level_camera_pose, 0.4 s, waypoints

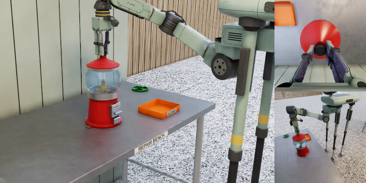R -144 310 1577, 0 100 0, -63 0 -78, 29. Base. Camera 645, 1 30 95, 100 -2 0
R464577644500600500437500422029 B500500500

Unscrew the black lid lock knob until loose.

R463577644500600500517500402042
